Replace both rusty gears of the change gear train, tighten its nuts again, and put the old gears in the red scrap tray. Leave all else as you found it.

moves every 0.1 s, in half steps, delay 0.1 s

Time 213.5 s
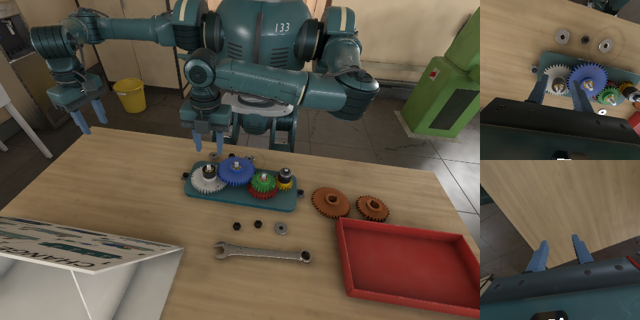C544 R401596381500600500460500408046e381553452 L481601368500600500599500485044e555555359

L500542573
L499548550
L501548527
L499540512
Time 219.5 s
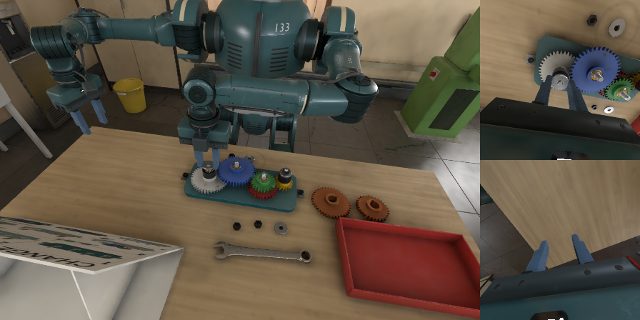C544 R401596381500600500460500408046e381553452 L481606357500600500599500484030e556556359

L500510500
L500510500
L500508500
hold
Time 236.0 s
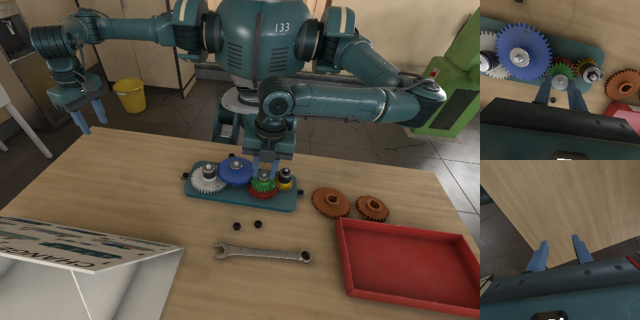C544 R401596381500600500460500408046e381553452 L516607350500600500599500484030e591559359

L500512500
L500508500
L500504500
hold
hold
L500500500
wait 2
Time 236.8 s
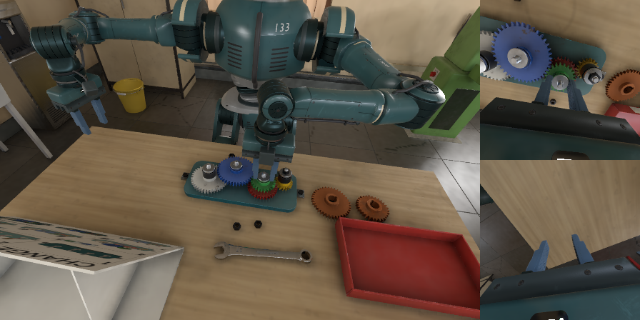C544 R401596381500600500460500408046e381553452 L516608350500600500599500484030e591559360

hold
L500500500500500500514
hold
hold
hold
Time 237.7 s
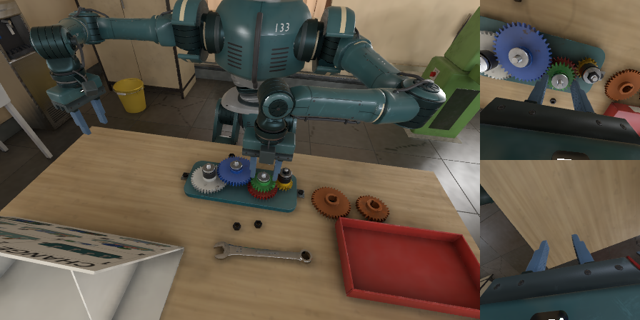C544 R401596381500600500460500408046e381553452 L516606350500600500599500484044e591558359

L497460473500420500500
L495484462498402499500
L494506457498396499500
L493518458500394500500
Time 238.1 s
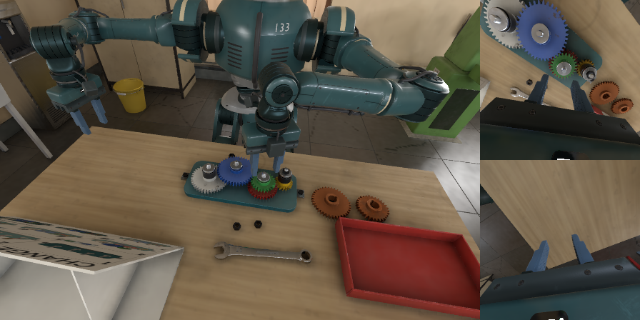C544 R401596381500600500460500408046e381553452 L515599345500600500594500533044e589555359

L495518462500396500500
L495518462500398500500
L495518462498398499500
L495518462498396499500
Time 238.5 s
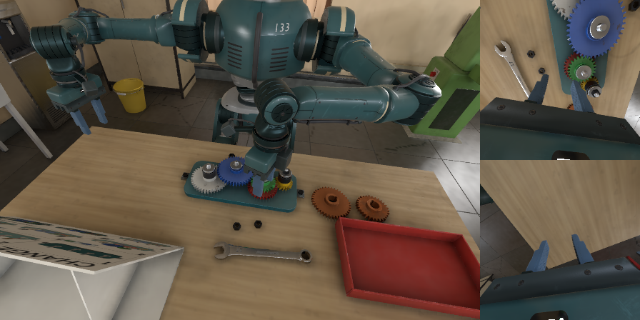C544 R401596381500600500460500408046e381553452 L514603335500600500536500593044e585557358

L495518462498394499500
L494522464500396500500
L496528468499398502500
L497538473497398500500
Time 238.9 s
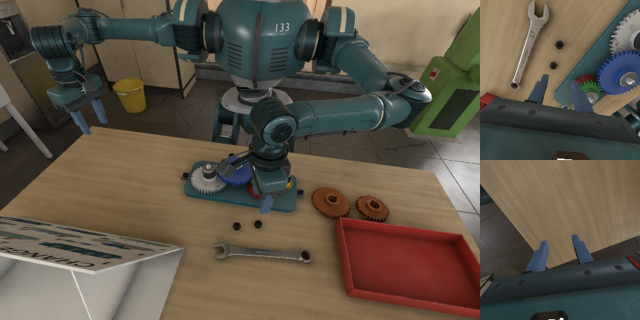C544 R401596381500600500460500408046e381553452 L513606328500600501470500595044e582558358

L499542484498412499500
L499536492500436500500
L500524497500462500500
L500510500498482499500
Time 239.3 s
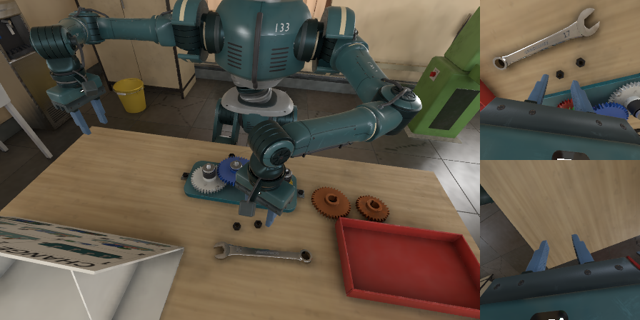C544 R401596381500600500460500408046e381553452 L512614325500600500419500559044e580563358

hold
hold
hold
L500500500
hold
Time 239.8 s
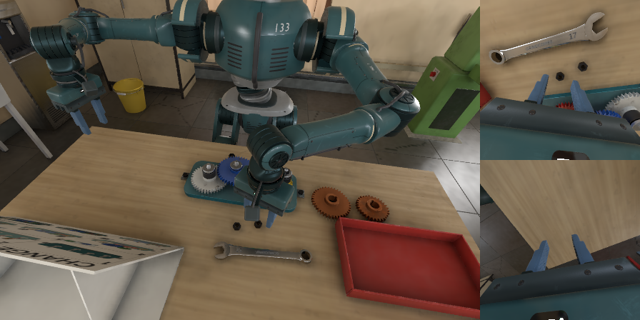C544 R401596381500600500460500408046e381553452 L512616325500600500415500553044e580563358

hold
L500518500500500500486
L500534500500502500500
L500538503
L500526500
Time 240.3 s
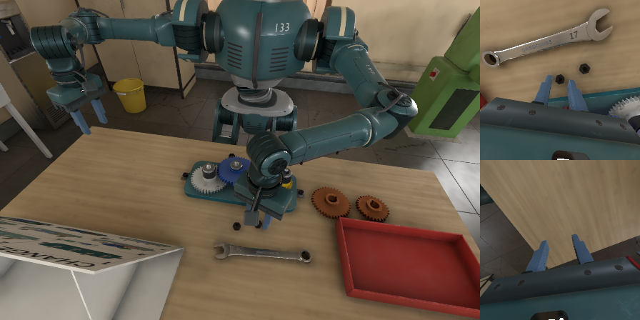C544 R401596381500600500460500408046e381553452 L512621325500600500415500553030e580566358

L500514500
hold
hold
L500502500500500500480
hold
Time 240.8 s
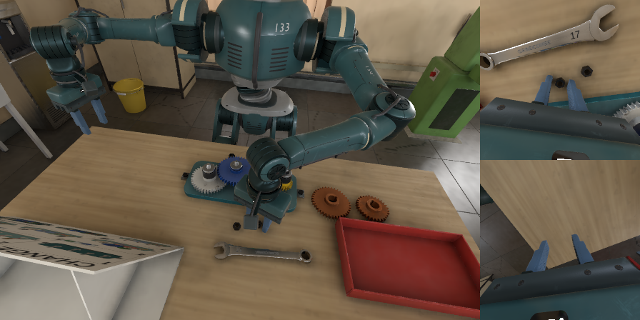C544 R401596381500600500460500408046e381553452 L512623325500600500415500553030e580567358

hold
hold
hold
L503500500500500500493
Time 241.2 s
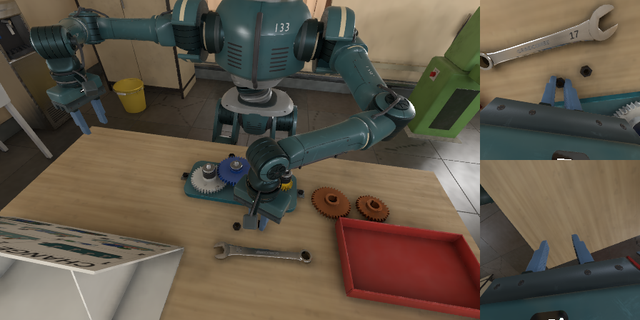C544 R401596381500600500460500408046e381553452 L512623325500600500416500554016e580567358

L503492500
L500478500
L498464499
L498462499
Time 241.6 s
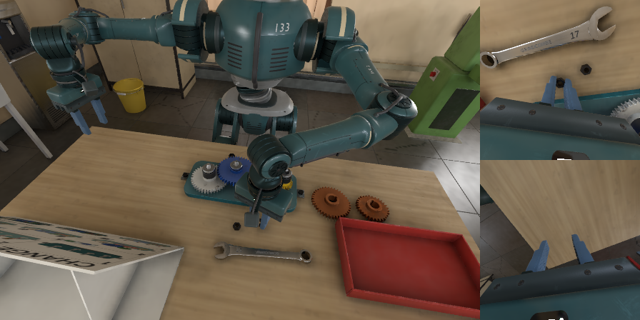C544 R401596381500600500460500408046e381553452 L512620325500600500416500554016e580566358

L500470500
L499484502
hold
L500500500
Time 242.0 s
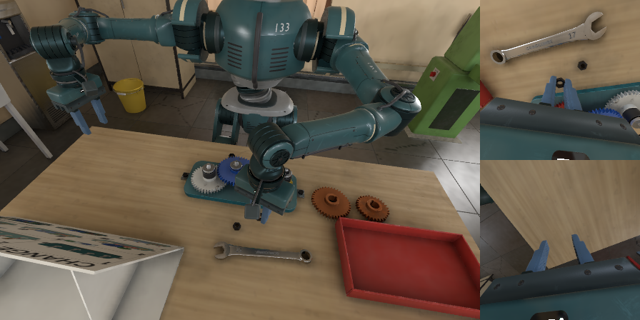C544 R401596381500600500460500408046e381553452 L512615325500600500416500554016e580563358

hold
L501496508500490500500
L502484521500476500500
L505470538500452500500
L509460550500426500500
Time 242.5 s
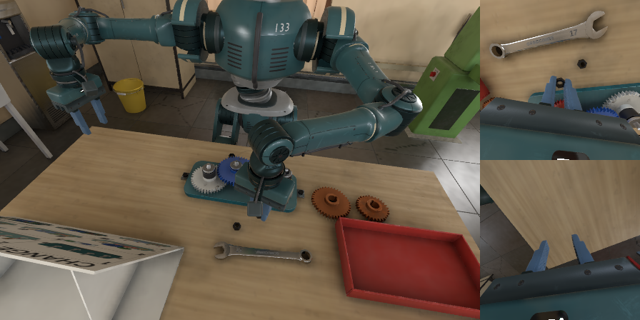C544 R401596381500600500460500408046e381553452 L512614327500600500412500547016e581563358

L507456556500412500500
L507458556501406498500
L508460555503406500500
L508460555503406500500e516478501
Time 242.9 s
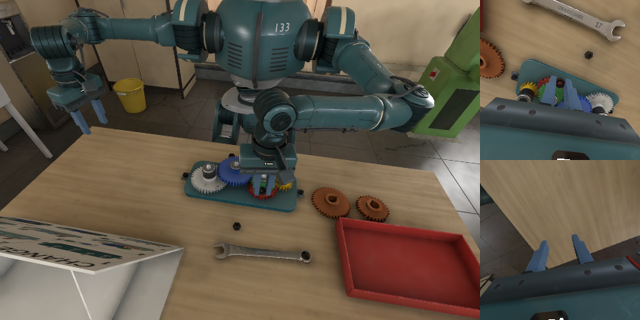C544 R401596381500600500460500408046e381553452 L514604339500600499402500480016e587560359

L507472549501418498500e516468501
L506494543501432498500e518478503
L504514529500452500500e510498502
L502522514500474500500e506510502
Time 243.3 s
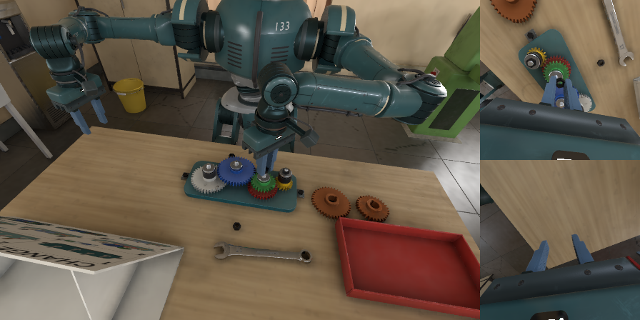C544 R401596381500600500460500408046e381552452 L516599348500600500424500435016e590556359

L500516503500488500500e500504500
L500508500e500500500
Le500502500
hold
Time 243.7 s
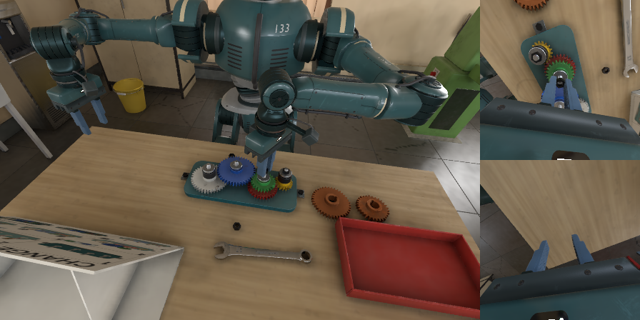C544 R401596381500600500460500408046e381553452 L516603350500600500433500426016e591557359

hold
L500500500
hold
L500502500
L500506500
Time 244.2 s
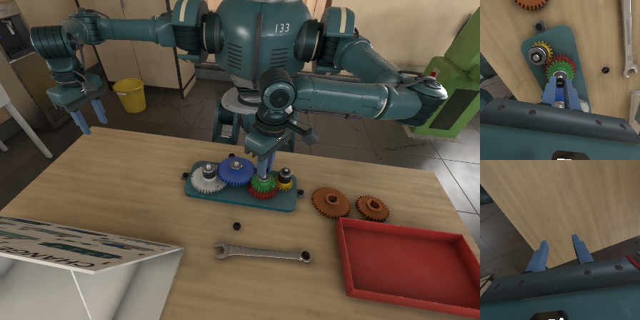C544 R401596381500600500460500408046e381553452 L516603350500600500433500426016e591558359

L500510500
L500510500
L500510500
L500510500
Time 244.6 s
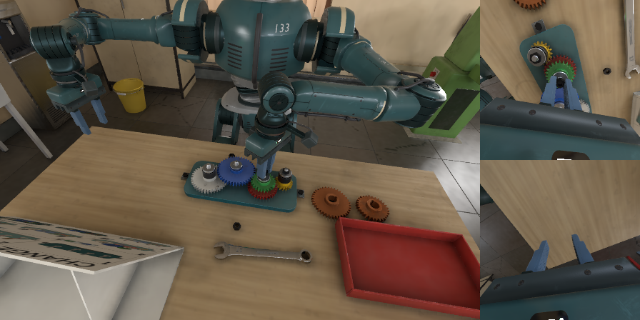C544 R401596381500600500460500408046e381553452 L516605350500600500433500426016e591558359

L500508500
hold
hold
L500504500500546500500
L500506500500592500500
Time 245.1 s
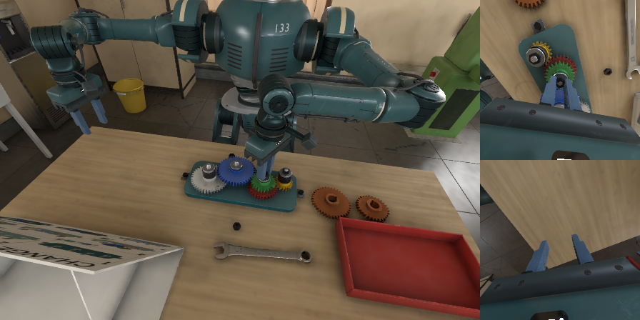C544 R401596381500600500460500408046e381553452 L516606350500600500431500428016e591559359

L500506500500614500500
L500506500502616501500
L500506500502616501500
L500506500500616500500
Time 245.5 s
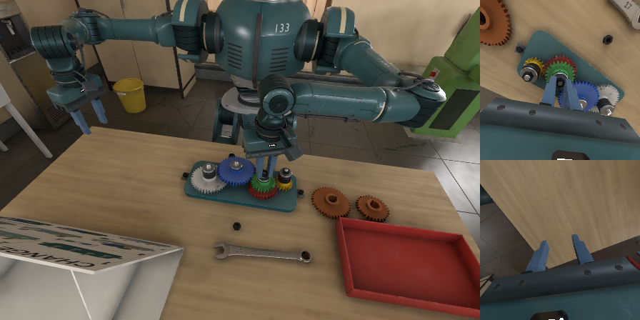C544 R401596381500600500460500408046e381553452 L516606350500600500401500490016e591559359

L500506500500616500500
L500506500500616500500
L500506500500616500500
L500506500502616501500
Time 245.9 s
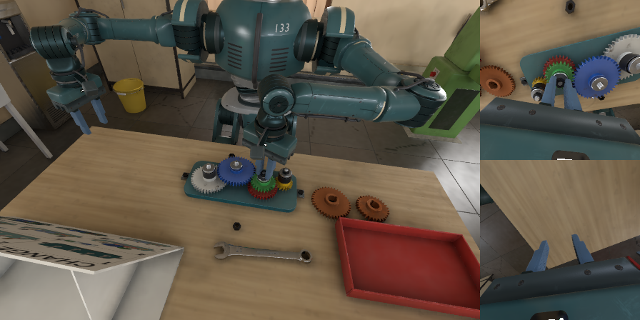C544 R401596381500600500460500408046e381553452 L516606350500600500425500567016e591558359

L500506500502618501500
L500506500500616500500
L500504500500614500500e500494500
L500504500500614500500
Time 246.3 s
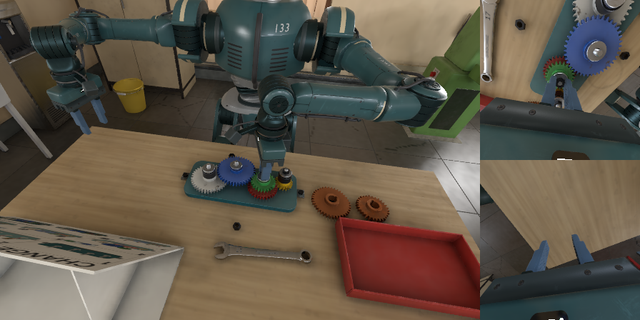C544 R401596381500600500460500408046e381553452 L516606350500600500500500600016e591558359

L500504500500616500500
L500502500501618498500
L500502500503618500500
L500502500502614501500
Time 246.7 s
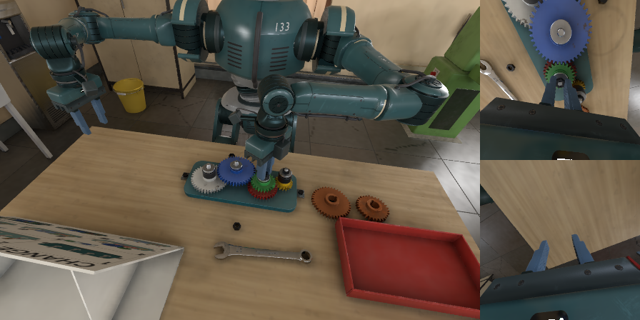C544 R401596381500600500460500408046e381553452 L516606350500600500581500558016e591557359

L500500500500612500500
L500500500500614500500
L500500500502614501500
L500500500500614500500
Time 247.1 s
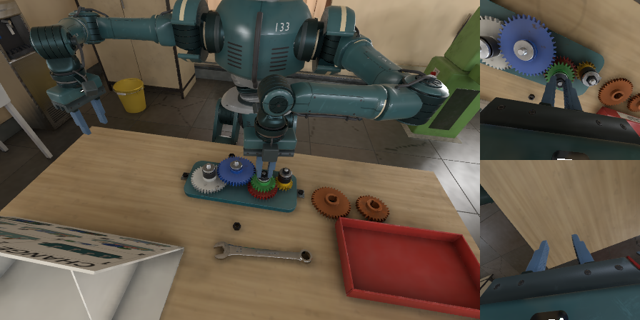C544 R401596381500600500460500408046e381553452 L516606350500600500598500480016e591557359

L500500500500614500500
L500500500502610501500
L500500500500592500500
L500500500500568500514
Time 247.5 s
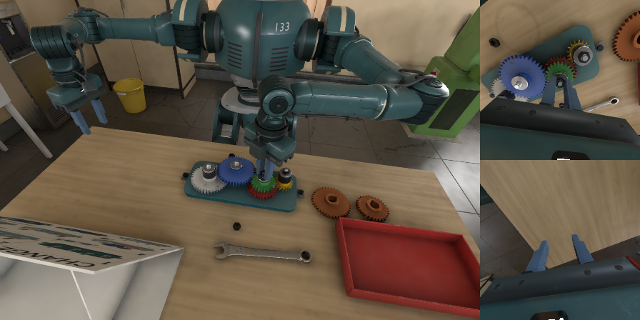C544 R401596381500600500460500408046e381553452 L516606350500600500560500420016e591557359

L500500500500538500509
hold
hold
L500500500500492500500
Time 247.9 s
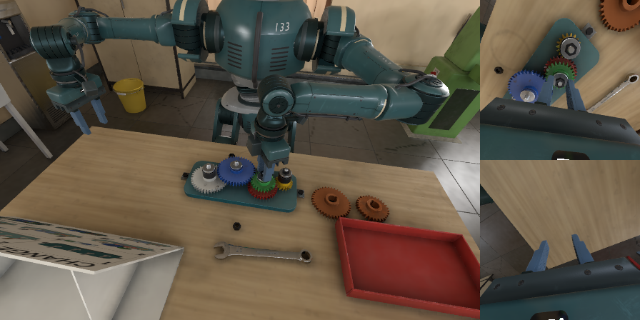C544 R401596381500600500460500408046e381553452 L516606350500600500532500405025e591557359

L500500500500452500500
L500500500500410500500
L500500500500392500500e500498500
L500500500500386500500
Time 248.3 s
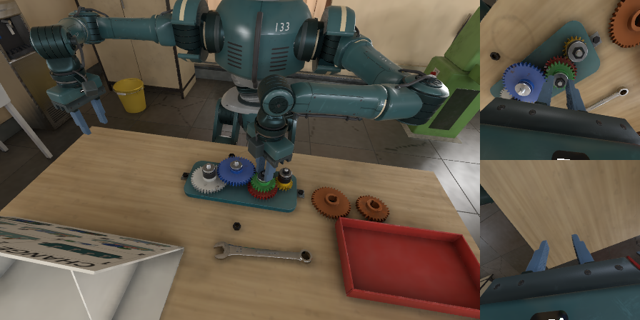C544 R401596381500600500460500408046e381553452 L516606350500600500560500420025e591557359

L500500500500386500500
L500500500500386500500
L500500500500386500500
L500500500500386500500
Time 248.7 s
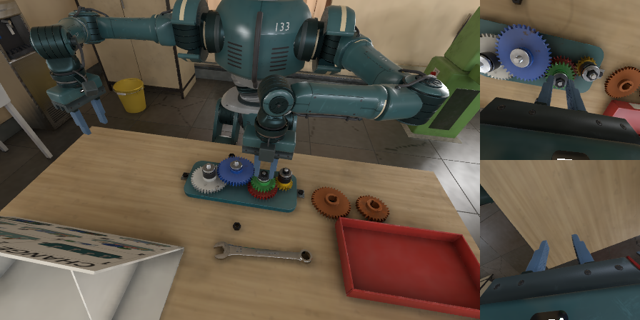C544 R401596381500600500460500408046e381553452 L516606350500600500600500492025e591557359

L500500500500384500500e500498500
L500500500500386500500
L500500500498386499500
L500500500501386498500
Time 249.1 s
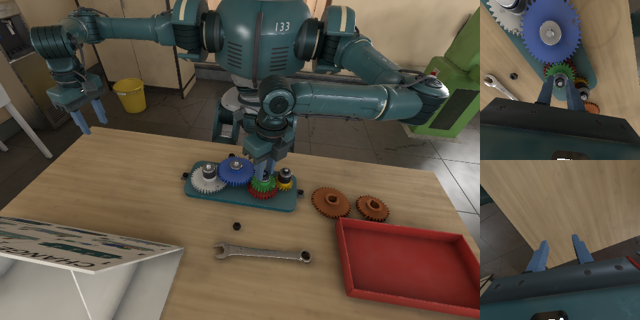C544 R401596381500600500460500408046e381553452 L516606350500600500573500568025e591557359

L500500500500384500500
L500500500500384500500
L500500500498388499500
L500500500498386499500
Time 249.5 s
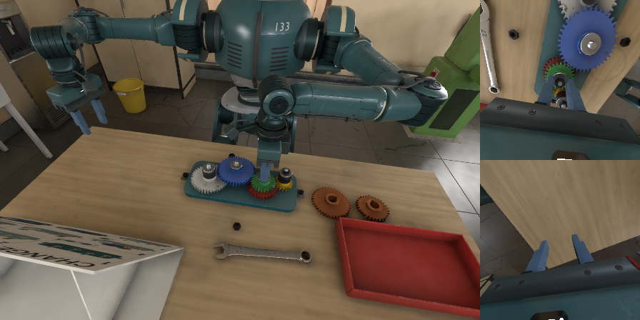C544 R401596381500600500460500408046e381553452 L516606350500600500499500600025e591558359

L500500500500386500500e500498500
L500500500500386500500
L500500500500386500500
L500500500500386500500
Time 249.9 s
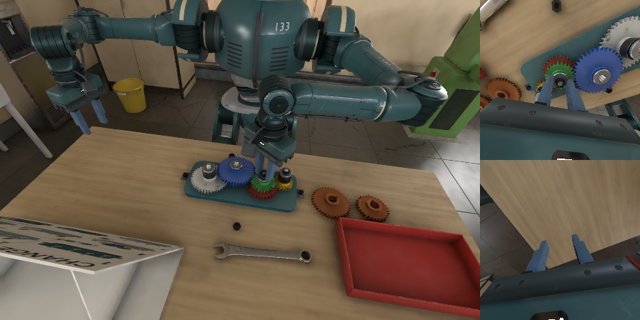C544 R401596381500600500460500408046e381553452 L516606350500600500425500566025e591558359

L500500500500386500500
L500502500501384498500
L500502500501386498500
L500500500498390499500
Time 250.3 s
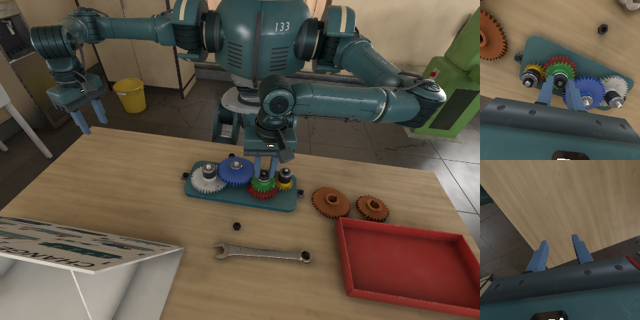C544 R401596381500600500460500408046e381553452 L516606350500600500401500489025e591559359

L500498500498406499500e498492499
L500500500500430500500
L500500500500460500500
hold
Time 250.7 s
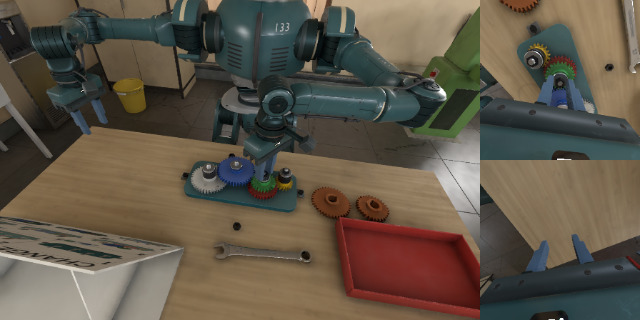C544 R401596381500600500460500408046e381553452 L516606350500600500432500426025e591558359

hold
L500500500500502500486
hold
hold
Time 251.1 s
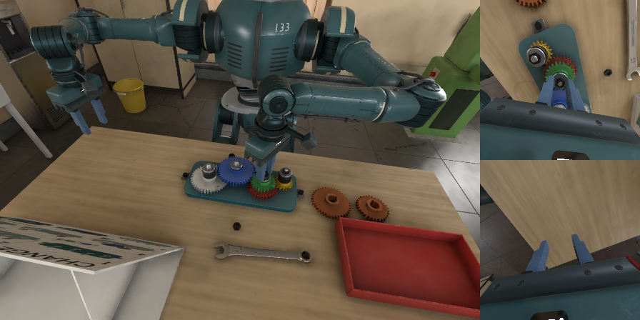C544 R401596381500600500460500408046e381553452 L516606350500600500434500425019e591558359

hold
hold
L500500500500500500494
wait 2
L500500500500546500500
L500500500500592500500
L500500500500612500500
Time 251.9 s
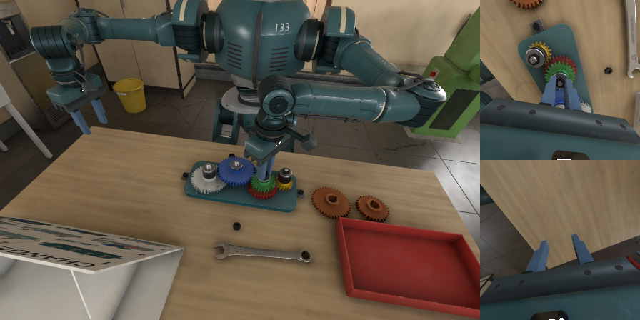C544 R401596381500600500460500408046e381553452 L516606350500600500425500434016e591558359

L500500500502612501500
L500500500502614501500
L500500500500614500500
L500500500500614500500
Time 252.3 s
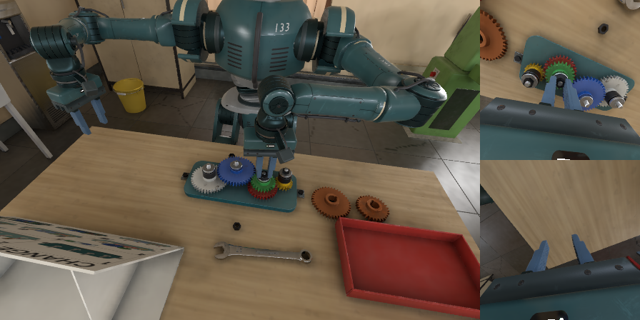C544 R401596381500600500460500408046e381553452 L516606350500600500401500510016e591558359

L500500500500616500500
L500500500500614500500
L500500500502614501500
L500500500502614501500
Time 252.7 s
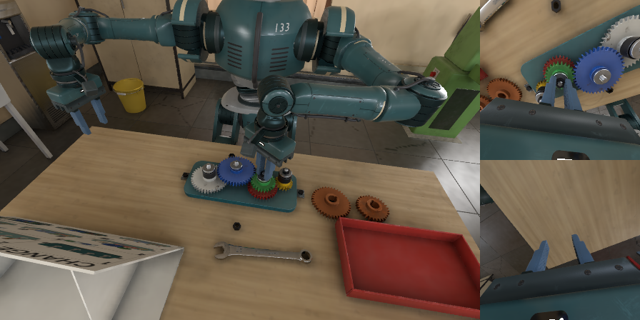C544 R401596381500600500460500408046e381553452 L516606350500600500441500581016e591558359

L500500500502616501500
L500500500502614501500
L500500500502612501500
L500500500500616500500
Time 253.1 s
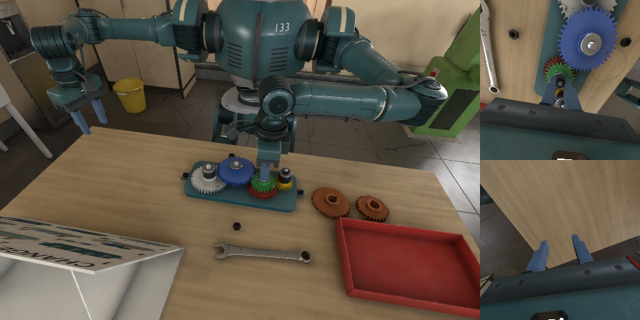C544 R401596381500600500460500408046e381553452 L516606350500600500530500595016e591558359

L500500500500614500500
L500500500502616501500
L500500500502614501500
L500500500500614500500
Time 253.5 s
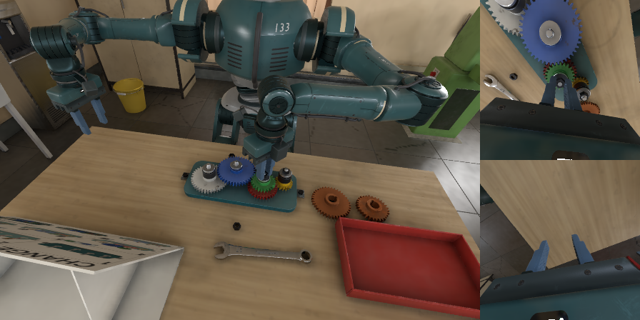C544 R401596381500600500460500408046e381553452 L516606350500600500591500542016e591557359

L500500500500614500500
L500500500500616500500
L500500500500614500500e500492500
L500500500500614500500
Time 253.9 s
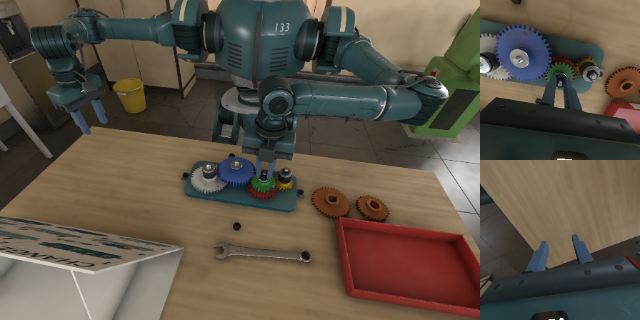C544 R401596381500600500460500408046e381553452 L516606350500600500592500461016e591557359

L500500500502612501500
L500500500500594500500
L500500500500568500515
L500500500500540500508
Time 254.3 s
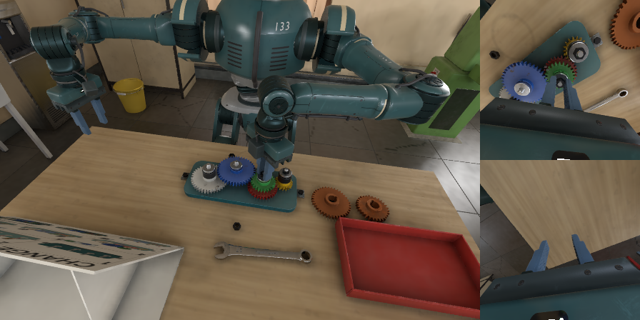C544 R401596381500600500460500408046e381552452 L516606350500600500543500410016e591556359

hold
hold
L500500500500492500500
L500500500500454500500
